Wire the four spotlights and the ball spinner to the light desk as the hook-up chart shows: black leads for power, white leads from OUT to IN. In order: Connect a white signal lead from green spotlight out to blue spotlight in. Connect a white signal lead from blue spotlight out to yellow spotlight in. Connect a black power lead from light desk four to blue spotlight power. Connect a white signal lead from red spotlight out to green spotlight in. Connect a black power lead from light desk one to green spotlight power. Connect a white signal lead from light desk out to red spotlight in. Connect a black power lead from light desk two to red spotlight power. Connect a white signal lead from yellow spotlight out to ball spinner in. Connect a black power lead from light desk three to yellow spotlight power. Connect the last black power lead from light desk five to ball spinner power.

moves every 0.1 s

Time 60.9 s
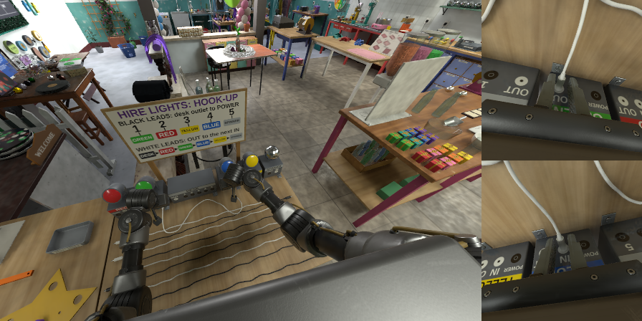C548 R486682365489594532405500470021e546634294 L404682338490594532405500469021e424643245

R502494497 L502494497
R504487492 L501488493
R507482489 L501483488
R511479487500502500500 L500480483500498500500
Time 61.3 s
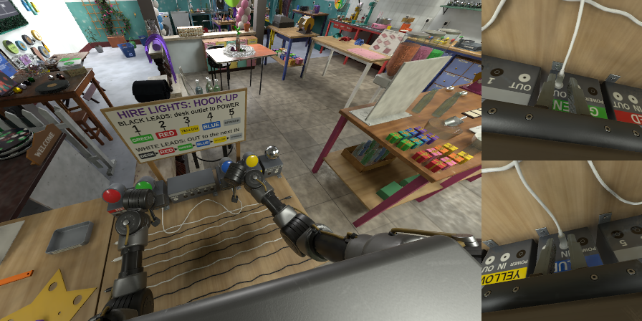C548 R487677362489594532405500469021e546636290 L404677335490594532405500469021e425644244

R516480485501505500500 L497480480500495500500
R519485487501510501500 L492484480500491500500
R521490491502515501500 L488489481500487500500
R521493494502517501500 L487493483500484500500
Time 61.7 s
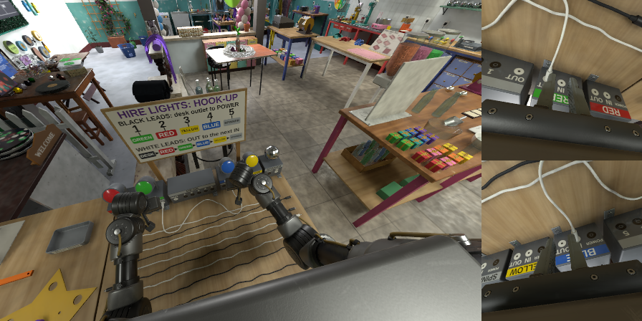C548 R495670356493593535401499483021e549639284 L401670327486594531409500458021e424645239

R522495494502518502500 L486495484500482500500
R522495494503518502500 L485495484500482500500
R522494494503518502500 L485494484500482500500
R523494494502519502500e517501498 L485495483500482500500
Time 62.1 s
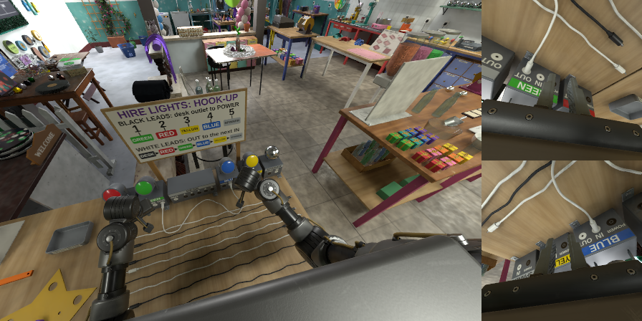C548 R505667354500592540401496510021e559640282 L395668320478594526424500435021e415644233

R523495494502519502500e516501498 L485495483500482500500
R523495494503518502500 L485495484500482500500
R523495494502518502500 L485495484499482500500
R522498495501518502500 L485498485499482500500
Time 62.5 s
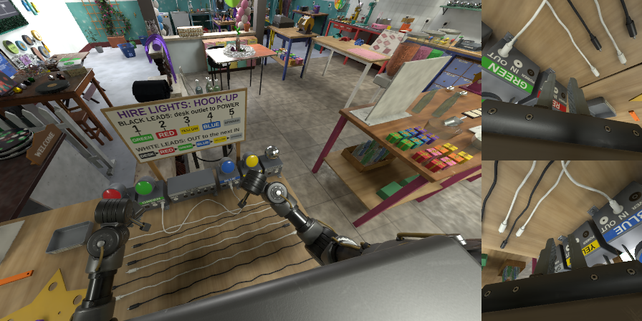C548 R515665351509590542407492537021e566640282 L388665313471594519445500417021e407643230

R521502497501518501500 L485502487500482500500
R520506499500519501500 L484506489500482500500
R520509501499519501500 L484509491500482500500
R519511501499519502500 L484511492500481500500
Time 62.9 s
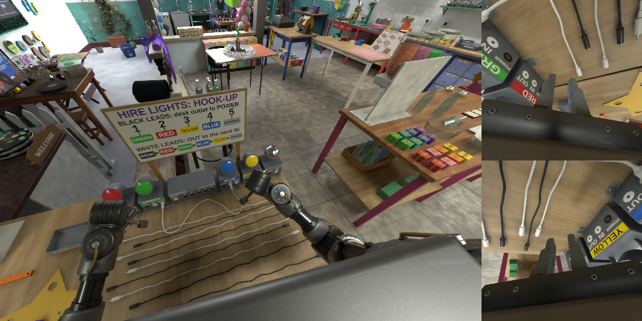C548 R523667350518591538422490561021e571640283 L381668308467594511469500405021e401641228

R519511501499518501500 L485512492500482499500
R519511501499518501500 L485512492500482500500
R518512501499519502500 L485511492500482500500
R518512501499519502500 L484511492500482500500
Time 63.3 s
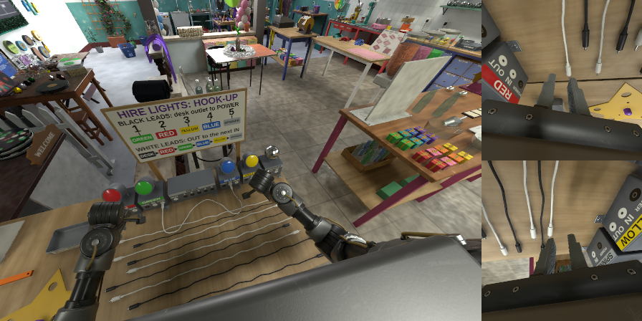C548 R531672351526592531442489581021e574639283 L375673304466594502497500400021e397639228

R518511501499518501500 L485511492500482500500
R517511501499517501500 L486511493500483500500
R516510501499516501500 L487510493500485500500
R513508500499512501500 L490507495500488500500
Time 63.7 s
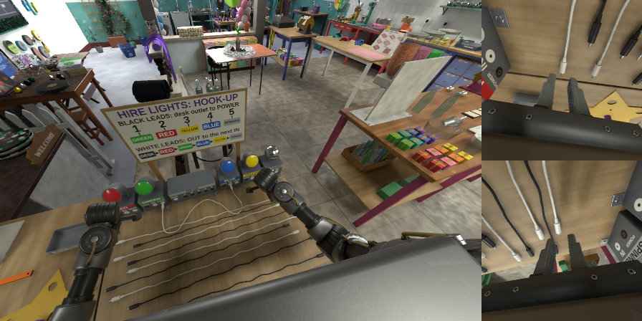C548 R539677351531593522465490593021e575639283 L368678301467594493522500402021e395638229

R508504500500508501500 L494504497500493500500
R503502500500504500500 L497502498500497500500
L499501499500499500500
hold
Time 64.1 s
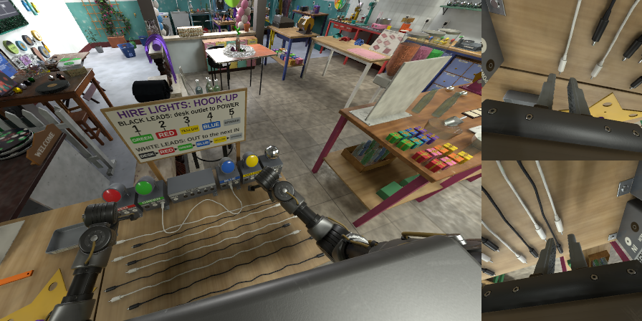C548 R541678351532593519472490596021e575639283 L367679300468594490529500404021e395638230

hold
R500506501497500500500 L501506500
R500514502494500500500 L501513501500501501500
R499519503493500499500 L500518501
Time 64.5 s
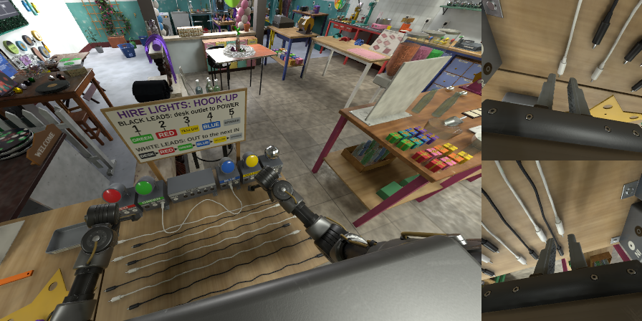C548 R541681351532594515472494596021e573639284 L367682301467594490529500404021e395638230

R498520503494499499500 L500519501
R499517502 L501517500
R500514500499500500500 L501513500
R501509499 L501508500500501500500
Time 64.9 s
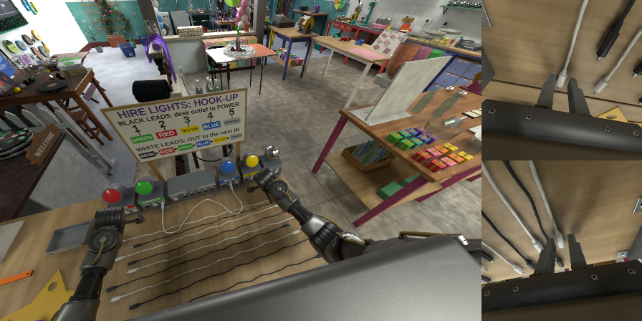C548 R541689352533594510472500596021e570639285 L367689301467594490528500404021e397639229

R500505499 L500505500
R500502500 L500502500500500500500
hold
L500500500
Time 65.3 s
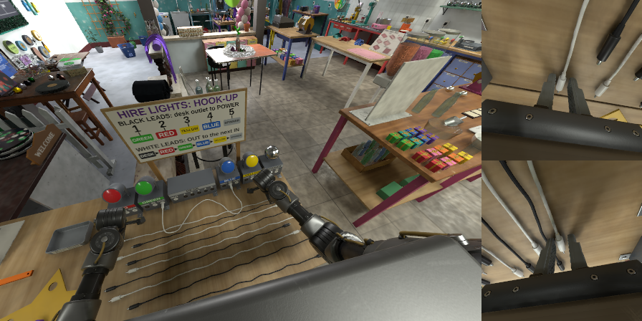C548 R541690352533594510472500596021e570639285 L367690301467594490528500404021e397639229

R500500500500500500479 L500500500500500500479
hold
hold
hold
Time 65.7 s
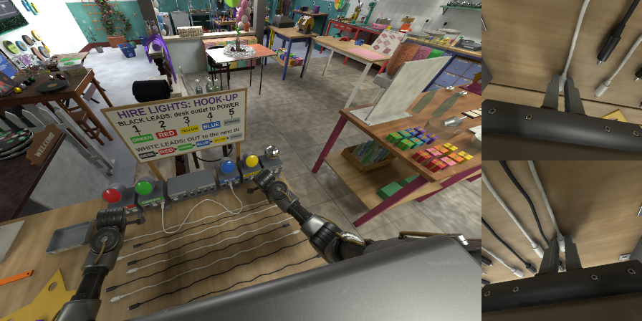C548 R541690352533594510472500596011e569639285 L367690301467594490528500404010e397639230

hold
hold
hold
R500497500502500501500 L500495500501500501500
R499493500504499501500 L501490500503500502500
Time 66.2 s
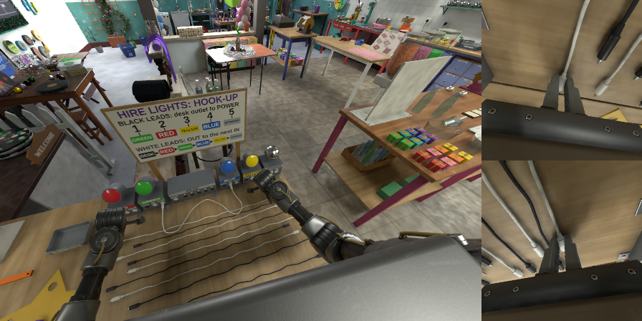C548 R540689352532594512472498596011e570639284 L367689301466594491528501404010e397639229

R498490500505497501500 L505485501505502503500
R498489501506495501500 L510481504506504504500
R497490502506491501500 L519480508507508504500
R495492503504488501500 L529483511508511504500
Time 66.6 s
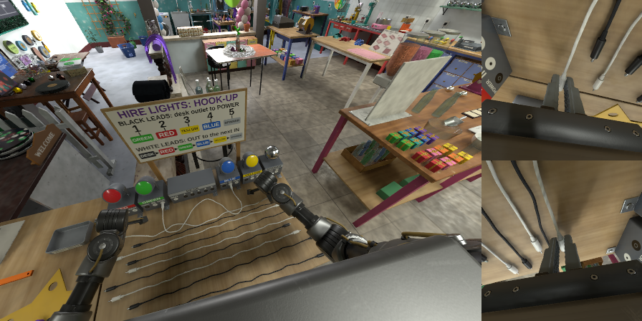C548 R539685353529593523462490592011e575639283 L373681303460592504519512403010e393638225

R494494505503485501500 L535485514509514504500
R494495505503484501500 L538486516508516503500
R494495505503484501500 L540487516508517502500e489494500
R494496504502484501500 L541486516508517502500e485491505
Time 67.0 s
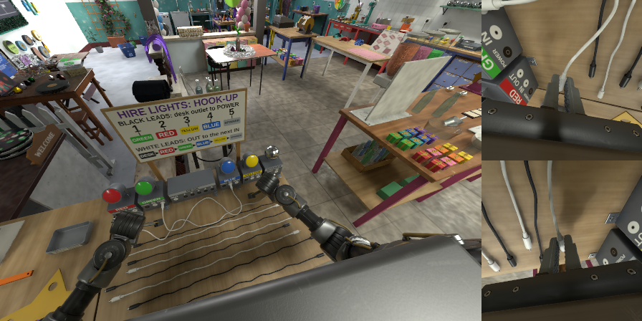C548 R536683355522592532442485580011e578639281 L390675309459588524495525403010e386634223

R494496505502484501500 L541486516508516503500e480487513
R494496505503484500500 L541486517509516503500e477484521
R494495505503484500500 L541487517508517502500e477482527
R494495504503483501500 L542487516508517502500e479480535
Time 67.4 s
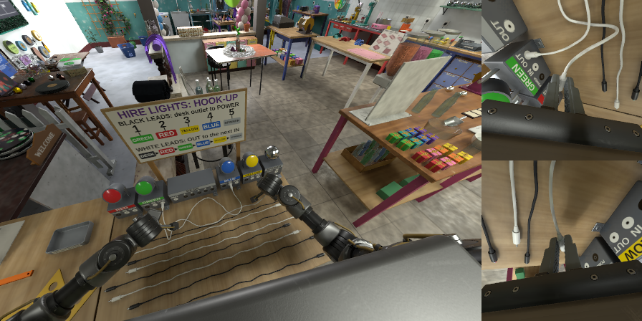C548 R534681357514591539426483566011e579639279 L405670315462582542474534410010e376627233

R494496504502484501500 L542486516508517502500e484479541
R494496504502484501500 L542487517507516502500e492481544
R493495504503484501500 L545491518504516501500e505490540
R493495504503484501500 L547494521502517501500e515499533
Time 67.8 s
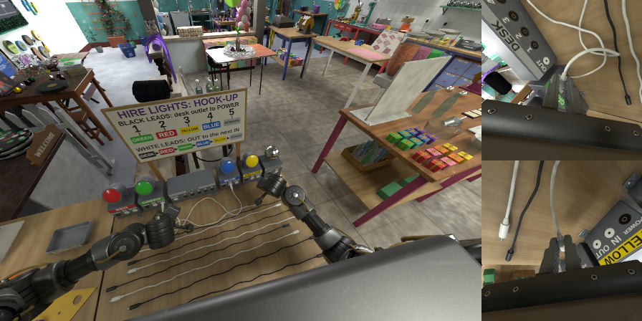C548 R531679359501589545412479542011e578641275 L426665323474576559450541424010e372619251

R494496504503484500500 L550497523501516500500e525510525
R494496503503484500500e491503494 L551498524500516499500e531516518
R493495503502484501500e487503495 L552500524499516499500
R493495503502484501500e483503495 L551499524499516499500
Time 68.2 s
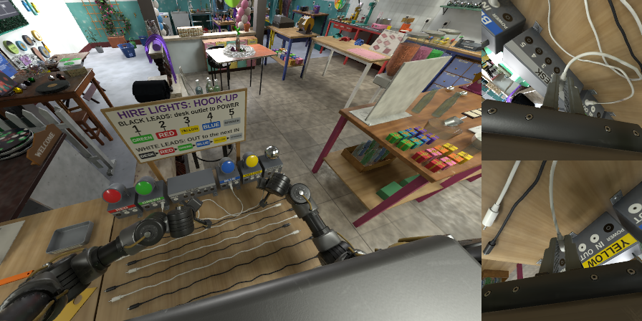C548 R528677360489587547404477519011e574643272 L448665333489577563433541438010e385624260

R493496503502484501500 L551499524499516499500
R494496503502484500500 L551500523498516499500
R493495503503484500500 L551499524499516499500
R494495503503484501500 L551500522499516499500
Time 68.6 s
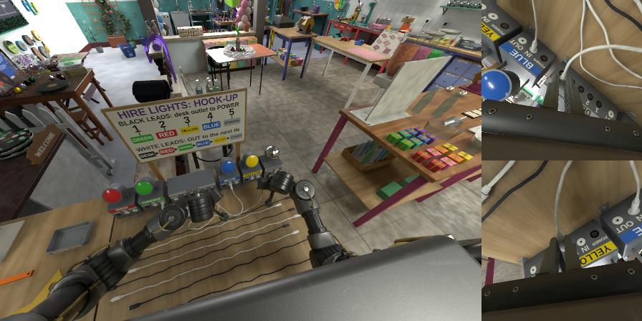C548 R525675362477585547403477494011e567644272 L470665343505578562421541455010e403631266

R493496503502484501500 L551499523499516499500e538500522
R493497503501484500500 L550500523498516499500e538497523
R492499503500486500500 L545504522497514500500e536493523
R492502505497488500500 L538510520496512500500e534492521
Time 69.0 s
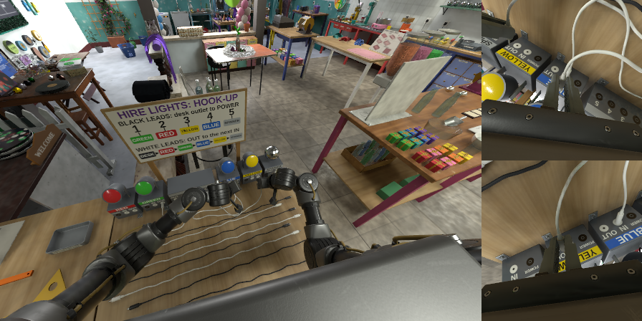C548 R522675363466585541407476473011e563642277 L491666353518580557413540472010e419629275

R491508507493492499500 L526521518493508501500e531490519
R491513508491496497500 L514530515490504503500e529490517
R491515509491498497500 L505532513490502503500e524489516
R493513508492499498500 L501528511492501503500
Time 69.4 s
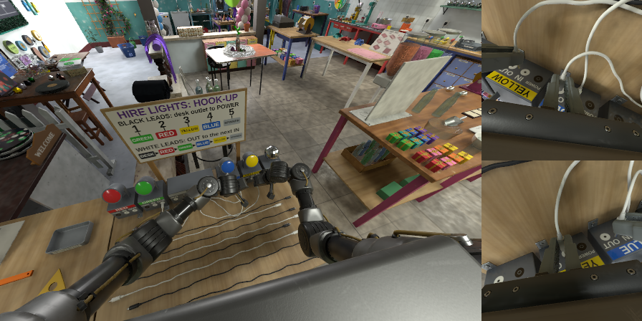C548 R518680366467590528408475470011e559638288 L497678359518588544410533472010e431625283

R495508506 L499518509495500502500
R497504504499500499500 L498508505
R500502502 L498502502
hold
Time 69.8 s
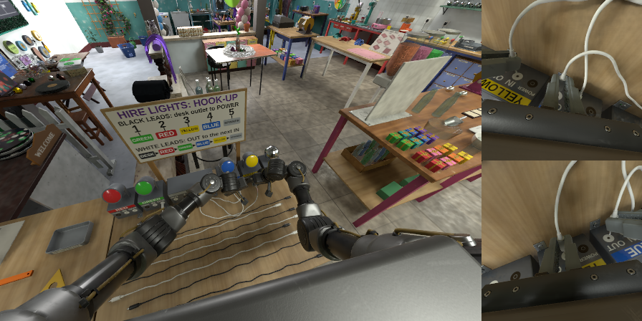C548 R517682368468591526408476470011e559636292 L496682361517589542409531471010e435623286

hold
hold
R499500502499500500500 L499501502
R497500504 L498501505500499500500
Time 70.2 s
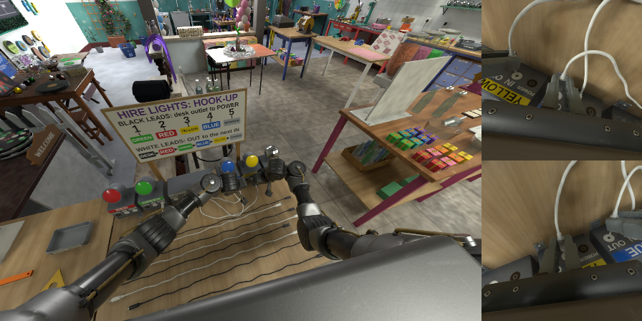C548 R517682369468591525408475470011e559636292 L496682362517589542409531471010e435622286

R497500506 L498500507
R497500507 L498500507
R498499506 L498500506
R499500505 L498499505
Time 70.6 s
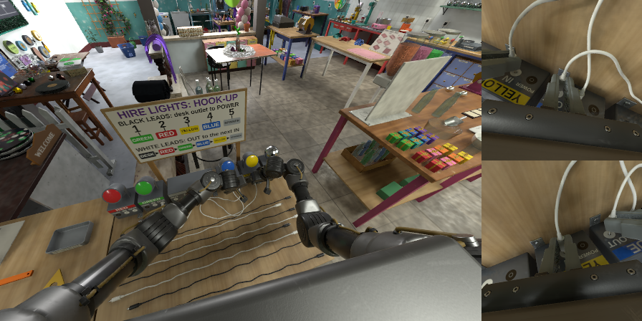C548 R516682371468591525408476470011e559635295 L495682365517589542409531471010e436621287

R498500504 L498499504
hold
L498500502500500500500
hold
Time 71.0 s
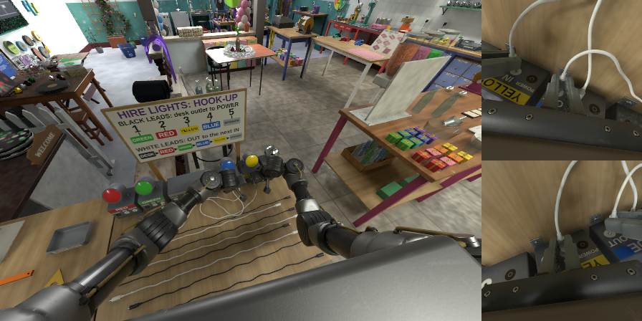C548 R516682372468591525408476470011e559634296 L495682365517590541409531471010e436620288

hold
R497500507 L497500507
R495500512 L495500512
R495500514 L494500514
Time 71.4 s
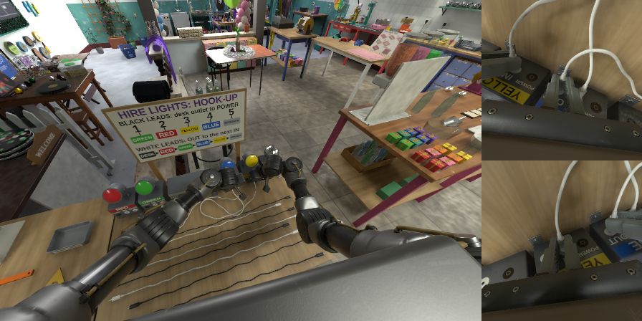C548 R515682375468592524408476470011e558633299 L494682368517590540409531471010e436619290

R494500515 L494500515
R495500513 L494500515
hold
R497500507 L497500507
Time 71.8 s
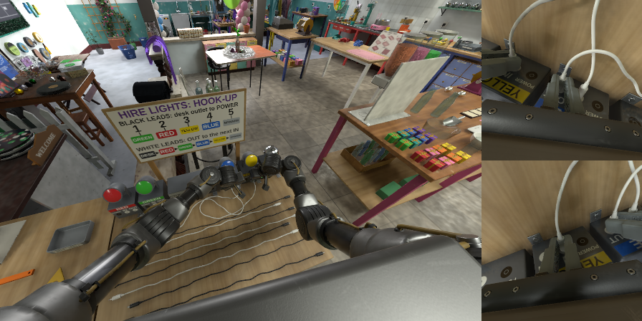C548 R515682376468592524408476470011e558632301 L493682369517590540409530471010e437618292

R498500503 L498500503
R499500501 L499500500
R499500499 L500500498
R499500499
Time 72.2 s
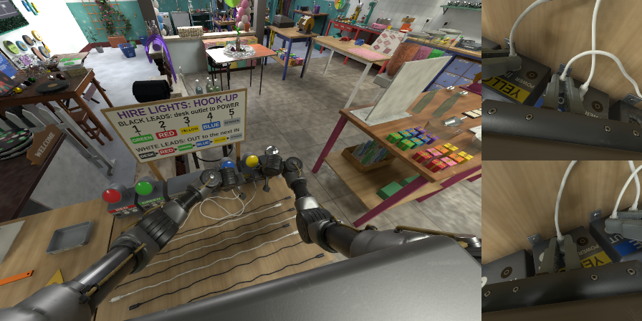C548 R515682374468591525408476470011e559633297 L494682367517589541409531471010e436619289

R500500499 L500500498
hold
hold
hold
hold
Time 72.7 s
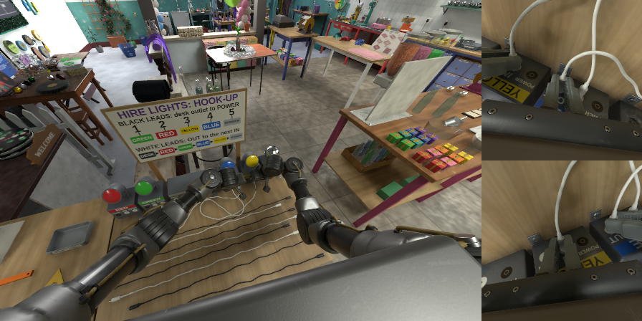C548 R515682374468591525408475470011e559634296 L494682367517589542409531471010e436620288

R499499497 L500500498
hold
hold
hold
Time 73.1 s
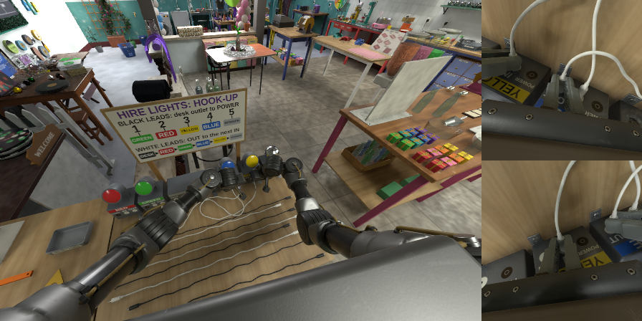C548 R515682374468591526408476471011e559634296 L494682367517589542410531471010e436620288

Re503499502
Re510496506
Re515494509
Re518493510
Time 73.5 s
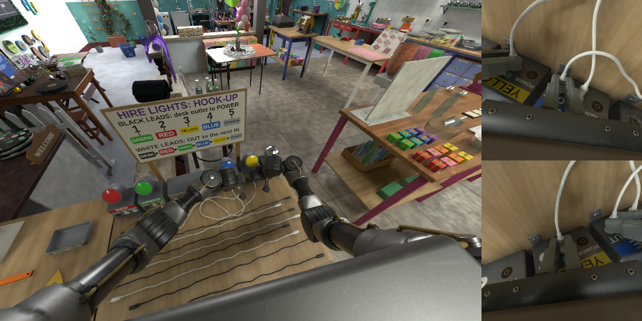C548 R515682374468591526408476471011e563632298 L494682367517589542410531471010e436620288

R500499497500500500510e517493510 L500500498500500500511
R499499498e511494508
Re506496506 L499500500
hold
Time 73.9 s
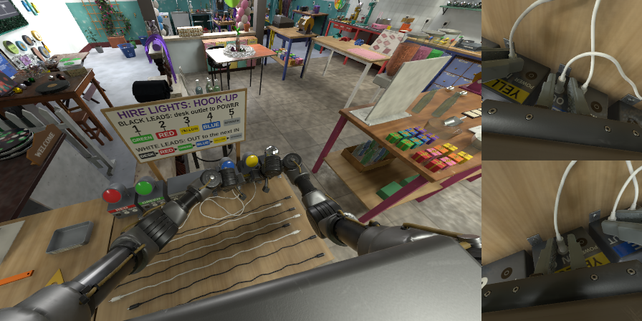C548 R515682374468591526407476471021e568630302 L494682367517589542409531471021e436620289

L500499500
R501497499 L501498499
R503493497 L500496497
R506487493 L499491493
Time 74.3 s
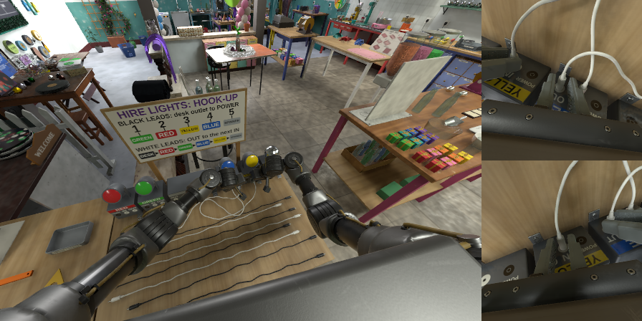C548 R516680372468591526408476471021e569630301 L494681366517589542410531470021e436620288

R508483490e507498502 L498486490
R510481487501501499500e517495504 L497483486e493506493
R511483486503502497500e531489507 L496482483500498500500e494508490
R510489485506504494500e529493502 L490484481501495500500
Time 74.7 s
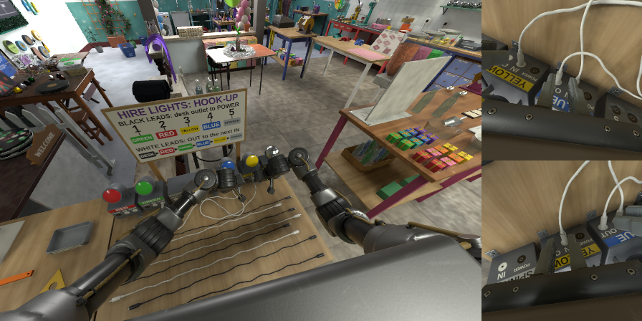C548 R520672367472591530406480472021e576628302 L493673360516589542410531469021e433623285

R509496485508506491500e512504490 L483488479501492501500
R507499486510508490500e502511482 L475491477502489501500
R505500488511508489500e502512482 L470494477503487501500
R505501489512508489500 L467496477503485501500
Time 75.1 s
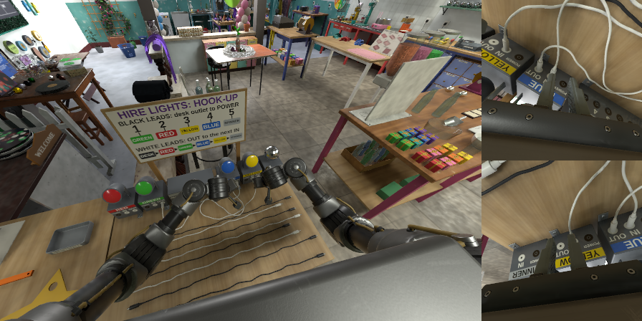C548 R523672362490588546402498482021e580631297 L482670350507588548416531455021e428631275

R506501489512508489500 L467496478503484502500
R507500488512508489500 L467496478503484502500
R507500487512509489500 L467497477503484502500
R507501487512509489500 L467497476503485501500
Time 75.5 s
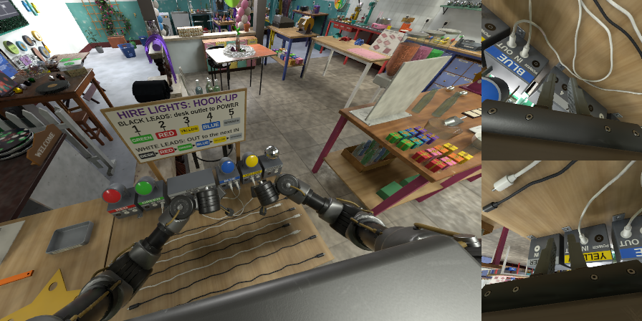C548 R526672356511578561402517496021e586629297 L467668341494585552428532438021e418636264

R507501488511509490500 L466496477503485501500
R508500490509510492500 L466496477503484502500
R510501492506511495500 L467496477503484502500e480501484
R513502495502513500500 L467496477503485501500e481501483
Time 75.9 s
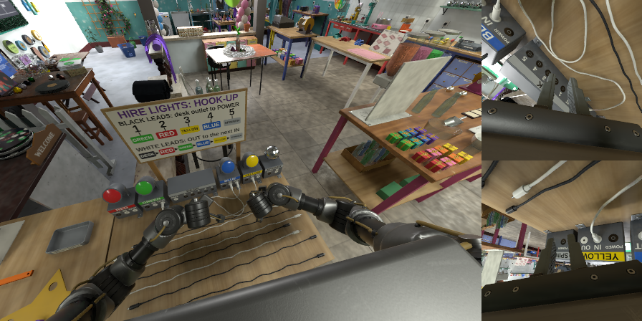C548 R530673353529569566404526514021e585627301 L453666331480582553443535425021e409637256

R515503498499515505500 L467496477503485501500e481500482
R516503500498517507500 L467498478501485501500e483501482
R516503500498517507500 L466501479499485501500e487502480
R515503500498517507500 L465505481498485499500e491503477
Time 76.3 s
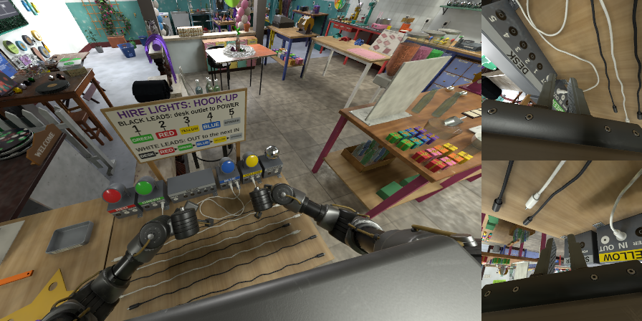C548 R537674352537574556409517537021e585632294 L438666321468582548461535415021e401638248

R515503500498517507500 L466507483496485498500
R516503500497516507500 L466509484495486498500
R516503500498516507500 L466509484495486498500
R515503500498517507500 L466509483495486498500
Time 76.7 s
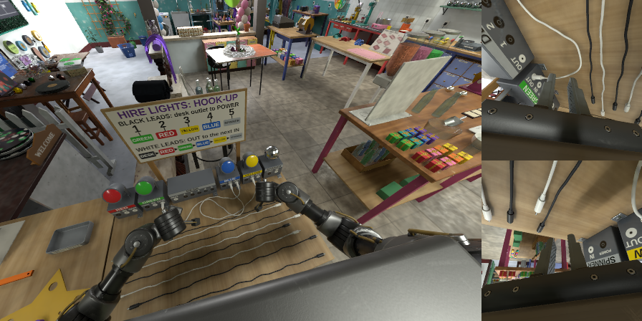C548 R544675352541580543419510558021e584635287 L423669314463586535482530406021e400639237

R515503500498517508500 L466509483495485498500
R515503499498516508500 L466509484495485498500
R515503499498516507500 L467509484495486498500
R514503500497517507500 L467509484495486498500
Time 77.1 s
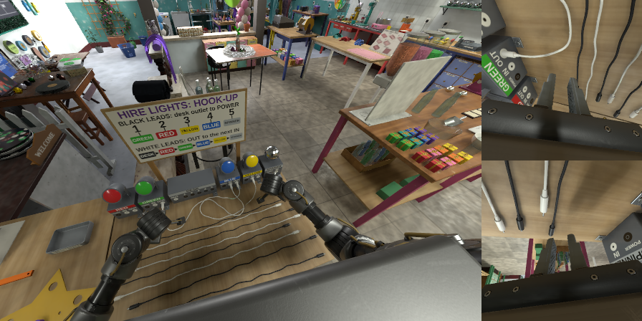C548 R550677352540587530435504576021e581638282 L408674307460590519504522403021e401641229

R514503501498517507500 L467509484495486498500
R514503500498517507500 L467509484495486497500
R514503499498516507500 L468508484495486497500
R513503499498515507500 L471507485495487498500
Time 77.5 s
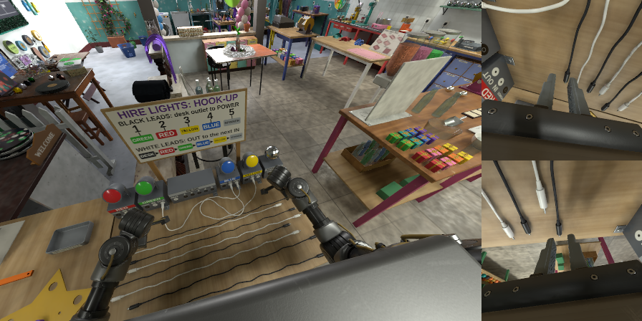C548 R556678352536592517456500590021e577640279 L394677300462593504525514404021e403642224

R512502500498514506500 L475506487496489499500
R508502500498511504500 L482504491497492499500
R505501500499507502500 L489503494498495500500
L495501498499497500500
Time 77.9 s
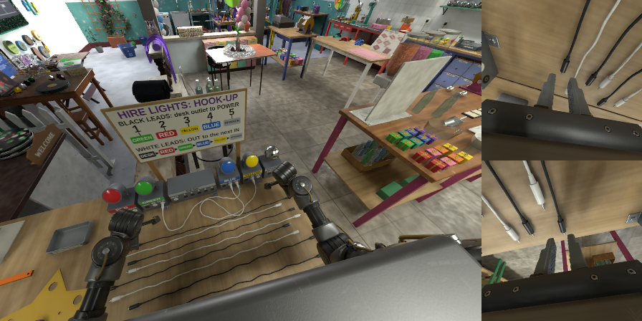C548 R559679352533594510469500595021e574641278 L387679297463593496535510407021e403642223

L499500499
R501500500500500500500
hold
hold
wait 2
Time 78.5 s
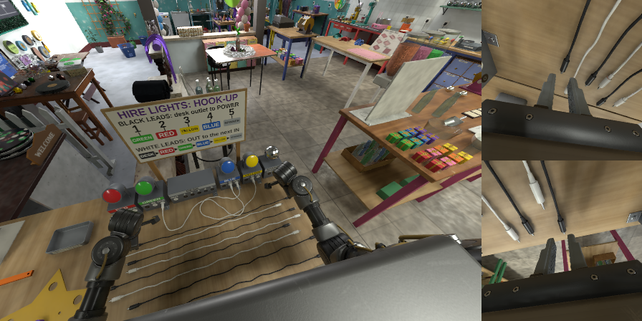C548 R560679352533594510469500595021e574641278 L387679297464593496536510407021e403642223

R500499501
L500500500
R499500501
hold
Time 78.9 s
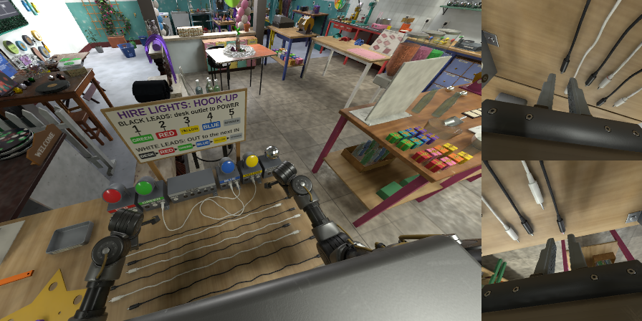C548 R559679352533594510469500595021e574641278 L387679297463593496536510407021e403642223

hold
R500501500 L500501500
R501506500 L500506500497502499500
R501513500 L500513500495504498500
R501518501501499500500 L500517501494504497500
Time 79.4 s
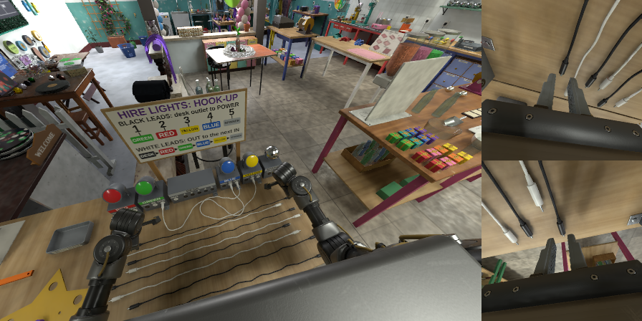C548 R560681353533594510469500595021e575641278 L387682297465593493533506406021e404642224

R501521501 L500519501495503497500
R501518500 L500517500497502498500
R500513500 L500513499
R500508499 L500508500
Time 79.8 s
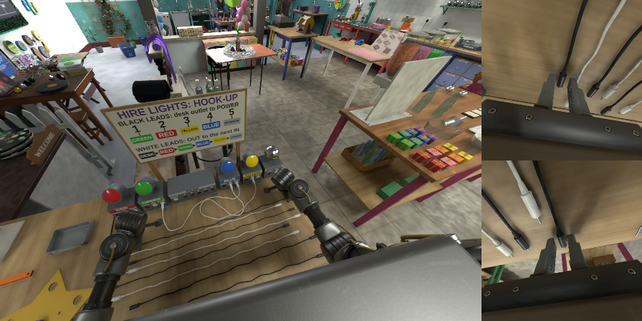C548 R560689353533594511469500595021e577640278 L387689297467594489530500405021e405642225

R500505500 L500505500
R500502500 L500502500
hold
R500500500500500500479 L500500500500500500479
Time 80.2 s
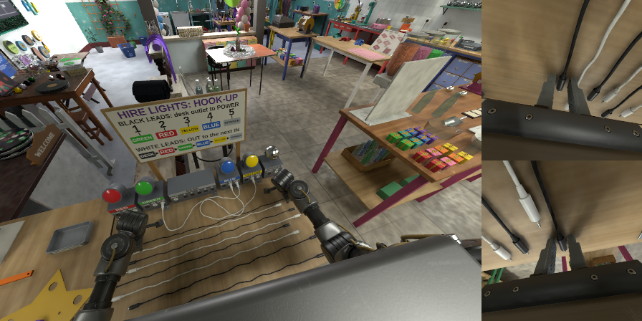C548 R560690353533594511469500595021e577640278 L387691297467594489530500405021e405642225

hold
hold
hold
hold
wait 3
